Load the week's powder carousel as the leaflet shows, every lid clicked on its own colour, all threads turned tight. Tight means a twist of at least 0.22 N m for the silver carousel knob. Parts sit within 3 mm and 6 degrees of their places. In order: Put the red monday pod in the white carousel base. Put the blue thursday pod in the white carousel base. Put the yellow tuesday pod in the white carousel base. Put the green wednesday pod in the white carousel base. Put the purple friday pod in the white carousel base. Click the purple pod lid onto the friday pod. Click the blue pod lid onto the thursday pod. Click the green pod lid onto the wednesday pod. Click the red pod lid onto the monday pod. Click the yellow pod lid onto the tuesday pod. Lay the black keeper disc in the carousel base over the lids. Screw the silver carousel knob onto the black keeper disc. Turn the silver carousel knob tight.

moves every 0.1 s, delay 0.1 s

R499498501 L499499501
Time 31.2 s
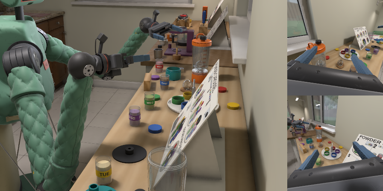C522 R495581538578507562561468428110e416697505 L534586677559507419421524444110e434668783

L497502505
L494507512
L492512517502498503500
R498498501 L493514518504494509500
L494513516506491513500
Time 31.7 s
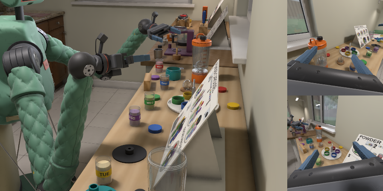C522 R495581538578507562561468428110e416697505 L532590682560510421421523443110e430669786

L495512514507490514460
L495512514508491514460
L495512514508491515477
L495511514508490515500
L495510514508490515500
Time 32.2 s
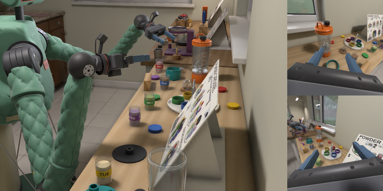C522 R495581538578507562561468428110e416697505 L530598689566536434427511432069e429661794

L494510513508490515500
L494510514508490515500
L494510513508490514500
L494509513507490514500
L493510513508490515500
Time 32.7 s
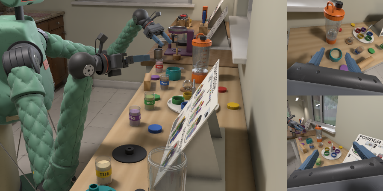C522 R495581538578507562561468428110e416697505 L527604696564562454440503420066e432648798

L493510513508491515500
L493509513508491515500
L492510514507490515500
L492511515507490515500
L491511515507491514500e507481500
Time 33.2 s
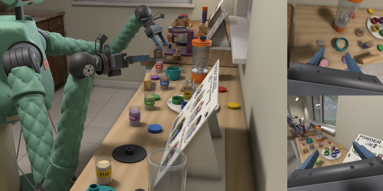C522 R495581538578507562561468428110e416697505 L524610702550582473454499411066e436639799

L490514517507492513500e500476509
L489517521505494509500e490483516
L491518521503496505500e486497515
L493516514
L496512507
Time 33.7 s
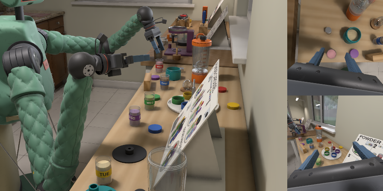C522 R495581538578507562561468428110e416697505 L520619711540590484463500407066e432634805

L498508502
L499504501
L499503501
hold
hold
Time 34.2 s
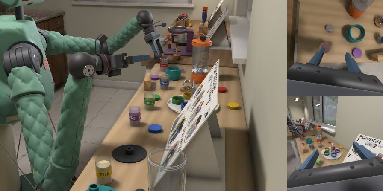C522 R495581538578507562561468428110e416697505 L520622711540590484463500407066e430635806

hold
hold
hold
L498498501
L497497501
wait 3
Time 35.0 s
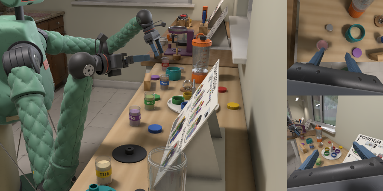C522 R495581538578507562561468428110e416697505 L520621712540590484463500407066e430635806

L504499506
L509499511500498500500
L510499513500493500500
L509499512500487500500
L508499511500487500500
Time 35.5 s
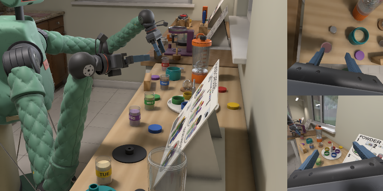C522 R495581538578507562561468428110e416697505 L523621715541590486469500405066e430634806

L507498511500490500500
L508498512500494500500
L508499511
L505499508
L503499505
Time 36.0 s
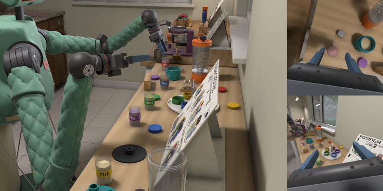C522 R495581538578507562561468428110e416697505 L528622721542590492481500402066e430633806

L501498503
L500499502
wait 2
L499498501
hold
L499500501
L500508500
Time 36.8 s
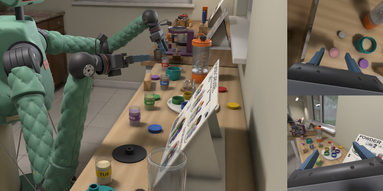C522 R495581538578507562561468428110e416697505 L528621722542590492481500402066e430633806

L500516500500500499500
L500521500
L499522501
L499518500
L499512500500500500460
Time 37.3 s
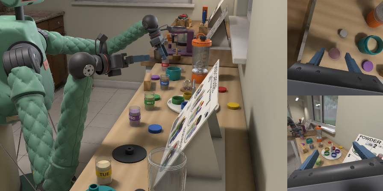C522 R495581538578507562561468428110e416697505 L529630722543590492481500402066e428637807

L499507500500500500460
L499503501500500499460
L499501501500500499460
L499500501500500500490
L500500501500500501490
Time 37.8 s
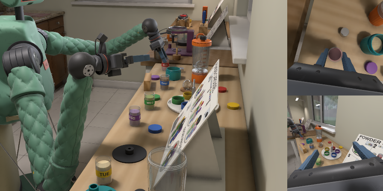C522 R495581538578507562561468428110e416697505 L529634721544590492481500402043e426639807

L499500501500500500490
hold
hold
hold
hold
L499491500
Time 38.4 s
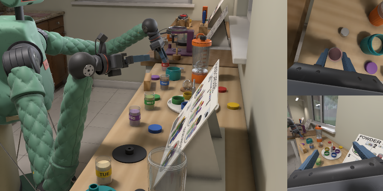C522 R495581538578507562561468428110e416697505 L529634721544590492481500402043e426639807

L499480498
L500465491500503500500
L501458482500507500500
L502460470500509500500
L503468461500510500500
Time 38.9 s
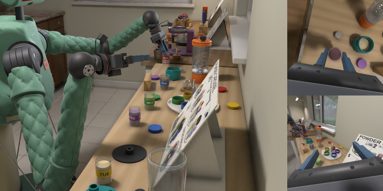C522 R495581538578507562561468428110e416697505 L530620716543590489475500403043e432634805

L504477453499512500500
L504482448499513500500
L505486446500514500500e532497463
L506486445500514499500
L507488446499515499500
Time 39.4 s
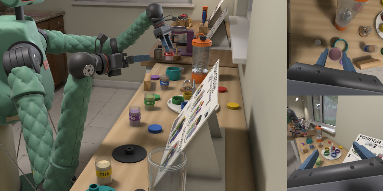C522 R495582538578507562561468428110e416697505 L533610688538590479452500412043e451627786

L508490446499515499500
L510491445500515500500
L510493446500515500500
L511494446499516500500
L512495448499515499500e522498454
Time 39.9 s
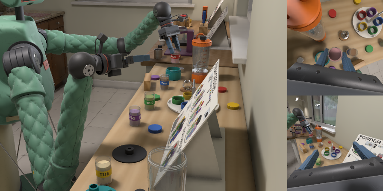C522 R495582538578507562561468428110e417697505 L539606660531590469430500428043e464622767

L514496447499515499500
L515498447500515499500
L516499448500515499500
L517500449500514499500
L518502449499514499500
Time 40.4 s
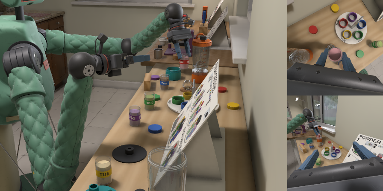C522 R495582538578507562561468428110e416697505 L547606635523590463415500447043e472620749

L519503449499514500500
L520504451499512499500e511493446
L521505451500511499500e509492443
L522508452500510499500e507491442
L521508456500508499500e505489444
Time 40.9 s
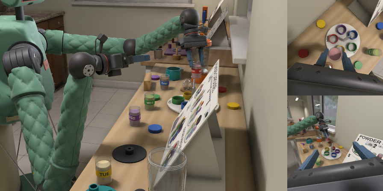C522 R495582538578507562561468427110e417697504 L558609609514590458405500468043e479615723

L518508463499505499500
L513508473
L508510486
L502510497
L500509502
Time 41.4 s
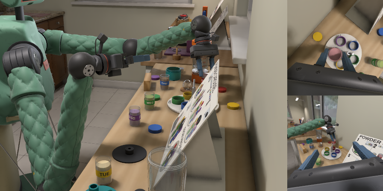C522 R495581538578507562561468428110e417696504 L566616594512589457403500474043e480612705

L499505502
L499502500
L498500500
hold
hold
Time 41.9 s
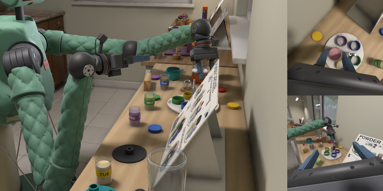C522 R495581538578507562561468428110e417696504 L566618594512589457404500474043e480613705

hold
hold
L499503502501500500500
L499509502
L499514502
L499515502
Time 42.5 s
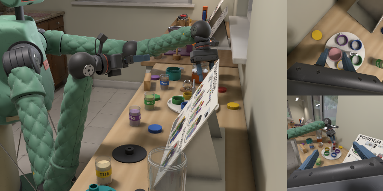C522 R495581538578507562561468428110e417696504 L566621594512590458404500474043e480614706

L498516501
L498515501
L498514500
L499511501
L499506501
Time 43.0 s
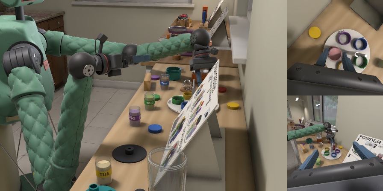C522 R495581538578507562561468428110e417696504 L566629594512590458404500474043e479619707

hold
hold
L498499501500500500515
hold
hold
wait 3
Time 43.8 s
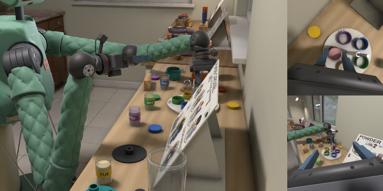C522 R495581538578507562561468428110e417697505 L566630595512590458404500474044e479620707

hold
hold
L499498501
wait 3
L498488501
L496477504500499500503
L489463510500497500500e502488501
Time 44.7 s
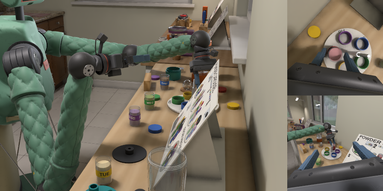C522 R495582538578507562561468428110e417697504 L566630595512590458404500474058e479620707

L483455518500494500500
L478451523500491500500
L475451526500490500500
L474453527501489501500
L474453527501488501500e500483517
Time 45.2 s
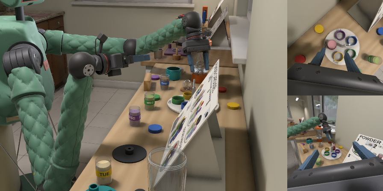C522 R495581538578507562561468428110e417697504 L558609603517590459407500463061e480612717

L474453527501487501500e499484516
L475454528500487501500
L475454527500488501500
L474454528501488501500e497469520
L474453527501488501500e495458524
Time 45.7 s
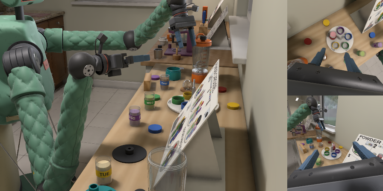C522 R495581538578507562561468428110e417697505 L544584618525590465419500441061e478599731

L474453528501488501500e492452527
L474453527501489500500e489448527
L474454527500490500500e485446529
L475455526500492501500e485453524
L477460524500494501500e485460520
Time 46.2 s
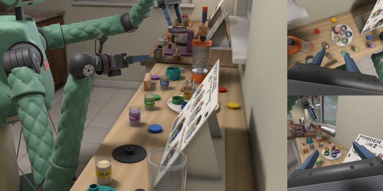C522 R495581538578507562561468428110e417697505 L533563630531591472431500428061e473578745

L482469518e487467515
L488477513e490477511
L492487508
R499497501 L495492505
R498490503
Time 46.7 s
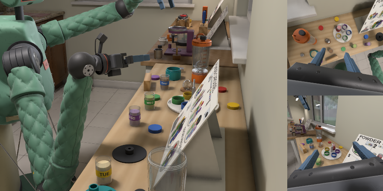C522 R495581538578507562561468428110e416697505 L525549638531591473435500424061e466562753

R496481506
R495478511499501502500
R495480515499503505460
R497485516499504507460
R500490515499505508460
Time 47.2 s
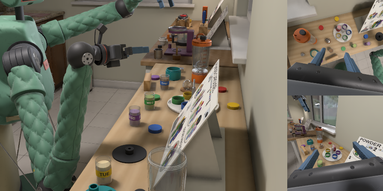C522 R494574542579510561561469427110e420689498 L525548638531591473435500424061e466562754

R504494516498505509460
R507494520498506510481
R510492530498507513500
R512491540497507514500
R511493545497507514500
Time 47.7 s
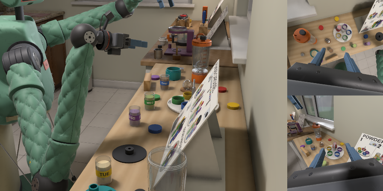C522 R497571552581526552558478421066e422670484 L525548638531591473435500424061e466562754

R510496547497507512500
R506498539498505509500
R504499529499503506500
R501501521500502504500e500466491
R501501518500501503500e501472494
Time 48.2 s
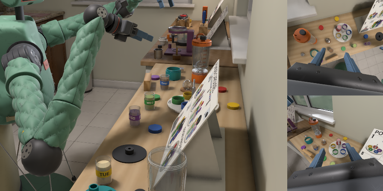C522 R502570572579545542552485416066e423630467 L524548639531591473435500424061e466562754

R501500518500501503500e500469494
R501500517500501503500e503473497
R500500517499502503500e514486503
R501502519499502503500e530502514
R502503522500502504500e543513524
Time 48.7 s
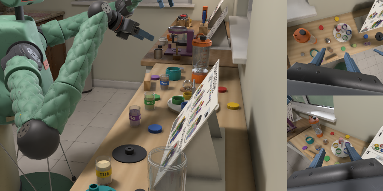C522 R503572580578549539551487415066e425619465 L524548639531591473435500424061e466562754

R503504524500502504500e547519528
R502504524499502504500e543514527
R501504525499502505500
R502508534499503506500
R503515546498505508500
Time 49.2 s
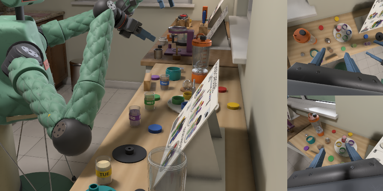C522 R505574591575555535548490413066e446623478 L525548638531591473435500424061e466562754

R502523554498506510500e557501549
R500527553498506512500e542486536
R497532546498506512500e526474522
R493536542498507513500e521470518
R490542536498507514500e516473515
